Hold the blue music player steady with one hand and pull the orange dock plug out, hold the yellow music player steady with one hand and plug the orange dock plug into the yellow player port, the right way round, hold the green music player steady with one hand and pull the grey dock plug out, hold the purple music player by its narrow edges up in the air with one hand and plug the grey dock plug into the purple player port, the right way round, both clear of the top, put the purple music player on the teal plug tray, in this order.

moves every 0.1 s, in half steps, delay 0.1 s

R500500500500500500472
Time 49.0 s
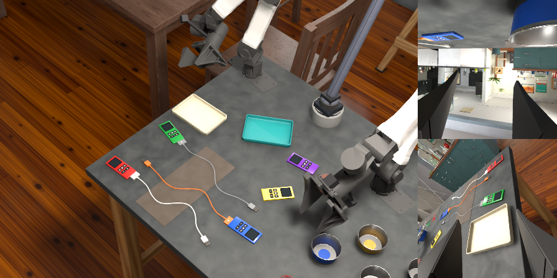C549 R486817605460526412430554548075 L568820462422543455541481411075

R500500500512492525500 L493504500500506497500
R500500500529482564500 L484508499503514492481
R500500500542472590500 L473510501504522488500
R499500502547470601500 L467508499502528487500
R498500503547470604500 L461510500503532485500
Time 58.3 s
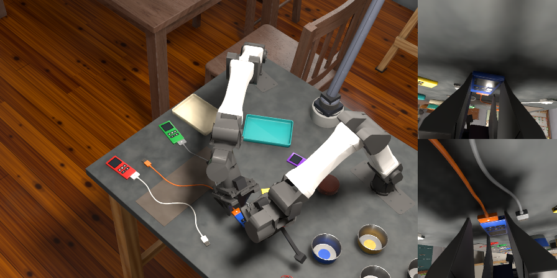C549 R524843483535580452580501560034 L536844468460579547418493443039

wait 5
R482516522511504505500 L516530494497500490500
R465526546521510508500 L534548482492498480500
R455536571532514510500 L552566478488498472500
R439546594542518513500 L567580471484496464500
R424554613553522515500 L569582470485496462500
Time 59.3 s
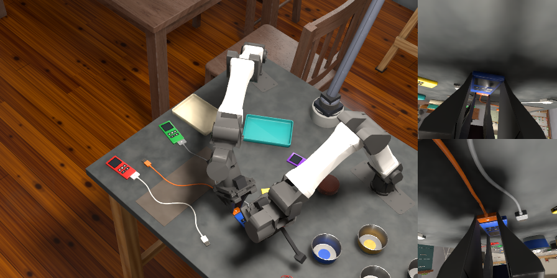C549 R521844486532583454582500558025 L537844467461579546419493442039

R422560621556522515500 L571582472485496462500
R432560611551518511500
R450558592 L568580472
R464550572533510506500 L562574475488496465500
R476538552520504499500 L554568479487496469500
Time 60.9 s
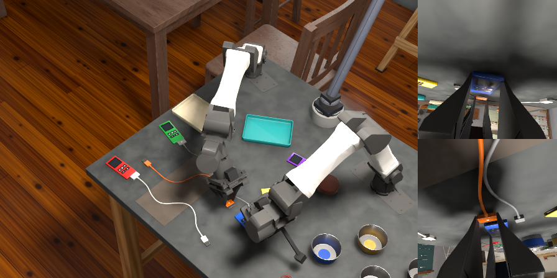C549 R519842490536581453580499559025 L536844468460579547418493443039

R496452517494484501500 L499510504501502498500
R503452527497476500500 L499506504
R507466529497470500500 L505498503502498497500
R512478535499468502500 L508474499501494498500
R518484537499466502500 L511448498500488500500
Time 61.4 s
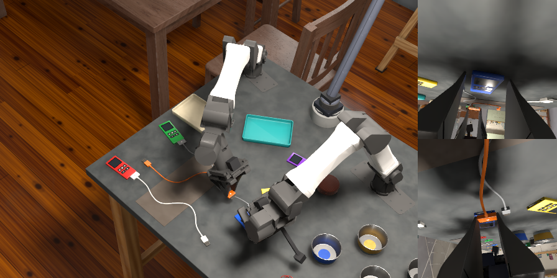C549 R519836494542580457571501571025 L536843468460578547418493443056

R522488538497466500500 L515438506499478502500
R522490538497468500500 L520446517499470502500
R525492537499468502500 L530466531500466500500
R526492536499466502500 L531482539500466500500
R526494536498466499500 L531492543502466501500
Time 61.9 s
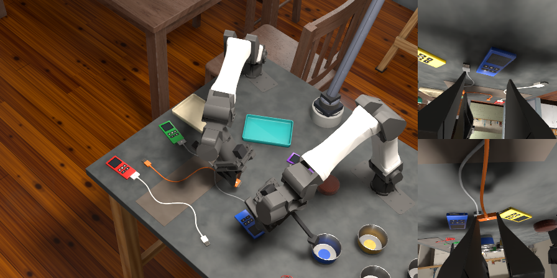C549 R524834503551581470548502588025 L540832471451578539431493428056

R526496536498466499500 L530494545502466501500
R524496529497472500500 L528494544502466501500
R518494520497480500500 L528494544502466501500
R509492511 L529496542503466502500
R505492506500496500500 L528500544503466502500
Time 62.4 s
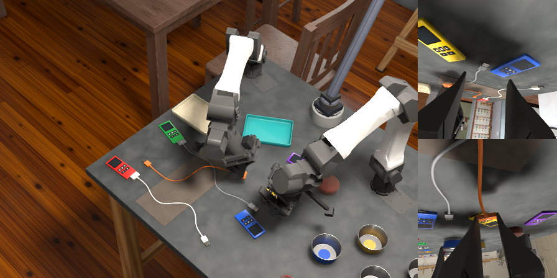C549 R529835510557581483525503597025 L548830482442578525455495411056

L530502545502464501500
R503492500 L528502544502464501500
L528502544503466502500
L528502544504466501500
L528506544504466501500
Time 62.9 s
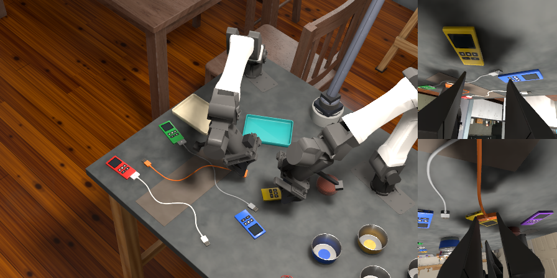C549 R530835511557581484523502597025 L555831494437577509483497401056

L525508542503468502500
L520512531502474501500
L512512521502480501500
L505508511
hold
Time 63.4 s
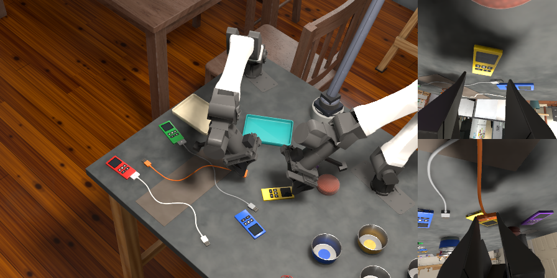C549 R530835511557581484523503597025 L561833502437577495508500400056

L499500502
hold
L500502500
L500518503500502500500
L500536507500504497500
L498542503500504497500
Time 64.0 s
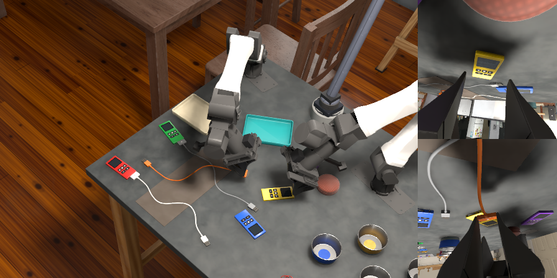C549 R530835511557581484523503597025 L561836503437577495509501400056

L498536503498504499500
L498526503500504500500
L499520502
L500516503
L502516501
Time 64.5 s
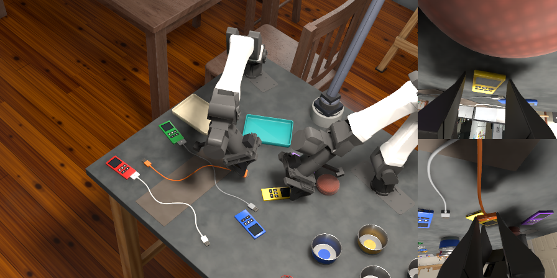C549 R530835511557581484523503597025 L560842504437578496507500400056

L503514500498500499460
L502514501498502499460
L503514500500500500460
L507514500500500497490
L510514502499500494490
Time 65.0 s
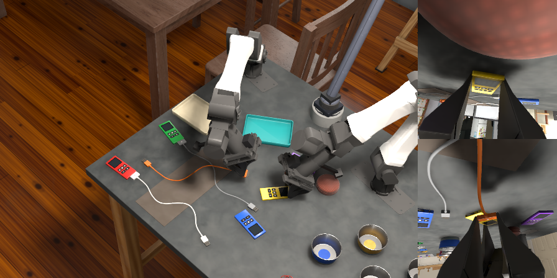C549 R530835511557581484523503597025 L559842504436576496507500400039

L510514500499500494490
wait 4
L510496497501504496500
R503498500 L508482496500510497500
R503500500 L504480501498516499500
R504502498 L498482503498518503500
R507506497500500500500 L494486505498524506500
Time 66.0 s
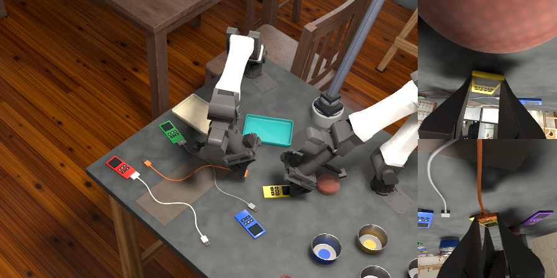C549 R530835511557581484523503597025 L561841504438578501499500400039

R508512499 L494490505498528503500
R507516500503500500500 L494496505498530503500
R507516500 L495502504499528502500
R508516496 L496504502499524502500
R511520495503500500500 L496504502499518502500
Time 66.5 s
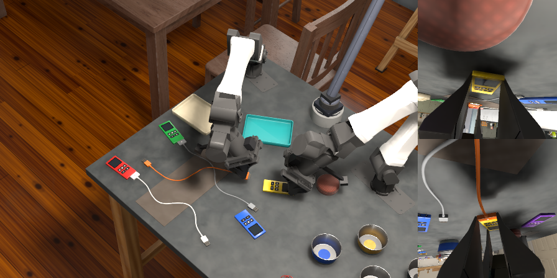C549 R531837511557581485523502597025 L561841505438578514476498403039

R512524494 L497504500499510502500
R512526494 L498508499
R510524492 L498510499
R510520497 L500510500
L503510500
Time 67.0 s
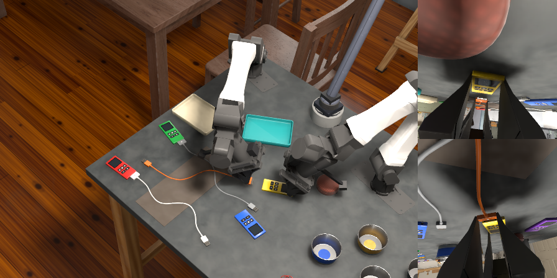C549 R534841509557581485523501597025 L561842506438577517470497405039

hold
L504510501
hold
R503506500
R503502500
R501498498500498500500
R501504498
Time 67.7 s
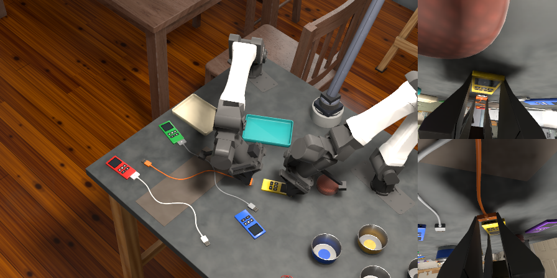C549 R534842509557581485524501597025 L560842506438577517470497405039

R504514498
R503518500
R506520499501498498510
R506514502501498498509
R506510502
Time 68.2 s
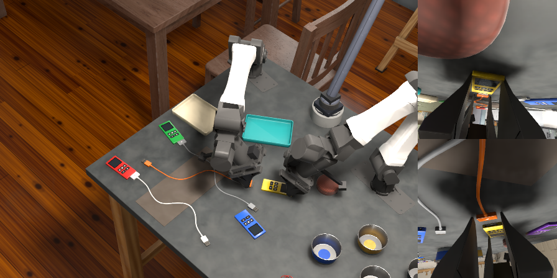C549 R534844509558580485523501597035 L560842506438577517470497405039

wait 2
R506508502
R510510500
R509514501503500500500
R510516500503500500466
R510516500
hold
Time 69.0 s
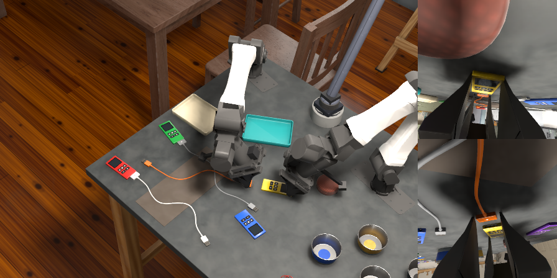C549 R534844509558580485524501597026 L560842506438576517470497405039

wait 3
R506502502500500500500
R503488502
R497482500500500500500
R494482498497502500500
R493486495
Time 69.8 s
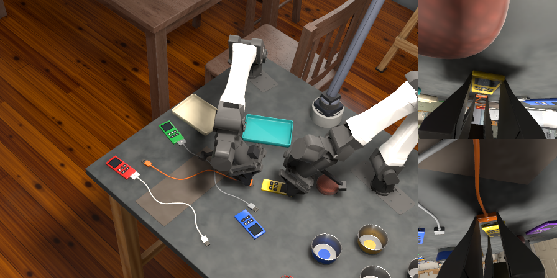C549 R534843509558580485524500597025 L560842506438576517470497405039

hold
hold
R508496496498500503500
R520502492498498506500
R520506492
R519504494
